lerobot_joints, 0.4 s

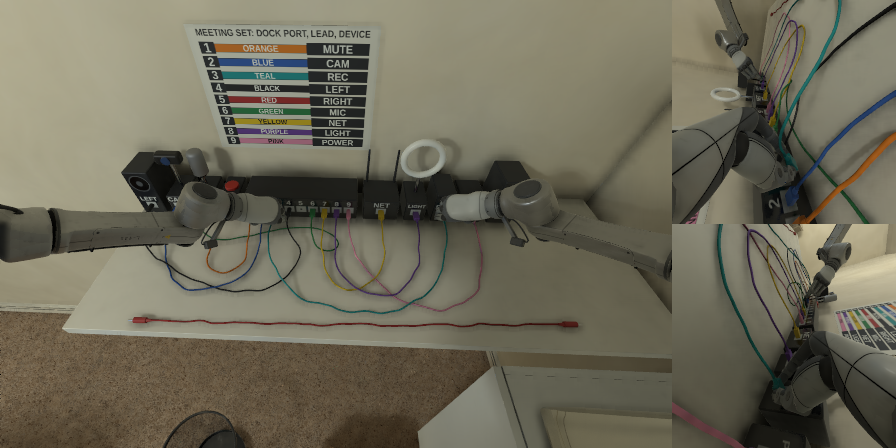R joints 46 63 -71 76 -39 24 53, 709 -302 44, 62 1 -78, 3 100 3, 4, tips 16 37 134, 17 65 136, 7 49 68, -11 47 60. L joints 60 57 -93 87 -22 5 45, 705 168 45, 65 -4 -76, 3 100 -3, 5, tips 16 -36 134, 17 -65 136, 7 -49 67, -11 -47 60. Torso joints 885. Base. Head 0 47. Camera 131 -1 634, 68 0 -73, 0 -100 0
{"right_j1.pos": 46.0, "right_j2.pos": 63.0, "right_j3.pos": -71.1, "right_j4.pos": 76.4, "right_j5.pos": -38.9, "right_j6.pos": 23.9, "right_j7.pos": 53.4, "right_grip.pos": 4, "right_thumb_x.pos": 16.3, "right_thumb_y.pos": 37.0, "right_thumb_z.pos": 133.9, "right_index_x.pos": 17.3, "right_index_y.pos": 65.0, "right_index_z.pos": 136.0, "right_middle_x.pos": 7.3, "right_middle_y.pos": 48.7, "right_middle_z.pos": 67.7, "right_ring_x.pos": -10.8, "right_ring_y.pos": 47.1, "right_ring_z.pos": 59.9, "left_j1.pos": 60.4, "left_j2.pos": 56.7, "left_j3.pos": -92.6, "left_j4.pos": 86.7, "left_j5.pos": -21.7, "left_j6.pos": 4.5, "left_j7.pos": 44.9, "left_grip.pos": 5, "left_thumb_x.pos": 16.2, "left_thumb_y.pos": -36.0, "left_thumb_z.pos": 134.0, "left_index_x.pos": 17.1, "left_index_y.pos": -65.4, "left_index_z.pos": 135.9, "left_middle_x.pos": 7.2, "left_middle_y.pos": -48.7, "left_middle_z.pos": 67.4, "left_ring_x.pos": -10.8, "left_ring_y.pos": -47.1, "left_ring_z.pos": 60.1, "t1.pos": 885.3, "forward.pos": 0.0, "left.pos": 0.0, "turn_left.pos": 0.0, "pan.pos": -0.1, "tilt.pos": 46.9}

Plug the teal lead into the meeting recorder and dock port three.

{"right_j1.pos": 46.3, "right_j2.pos": 61.9, "right_j3.pos": -70.9, "right_j4.pos": 74.4, "right_j5.pos": -38.6, "right_j6.pos": 24.3, "right_j7.pos": 52.7, "right_grip.pos": 0, "right_thumb_x.pos": 20.4, "right_thumb_y.pos": 71.4, "right_thumb_z.pos": 118.1, "right_index_x.pos": 24.1, "right_index_y.pos": 28.5, "right_index_z.pos": 117.3, "right_middle_x.pos": 7.3, "right_middle_y.pos": 48.7, "right_middle_z.pos": 67.8, "right_ring_x.pos": -10.8, "right_ring_y.pos": 47.2, "right_ring_z.pos": 59.9, "left_j1.pos": 64.2, "left_j2.pos": 60.7, "left_j3.pos": -102.1, "left_j4.pos": 103.7, "left_j5.pos": -23.8, "left_j6.pos": -9.1, "left_j7.pos": 48.0, "left_grip.pos": 0, "left_thumb_x.pos": 19.2, "left_thumb_y.pos": -60.0, "left_thumb_z.pos": 125.0, "left_index_x.pos": 21.1, "left_index_y.pos": -41.9, "left_index_z.pos": 125.9, "left_middle_x.pos": 7.2, "left_middle_y.pos": -48.8, "left_middle_z.pos": 67.6, "left_ring_x.pos": -10.7, "left_ring_y.pos": -47.1, "left_ring_z.pos": 60.2, "t1.pos": 885.1, "forward.pos": -0.1, "left.pos": 0.0, "turn_left.pos": 0.0, "pan.pos": -0.1, "tilt.pos": 46.9}
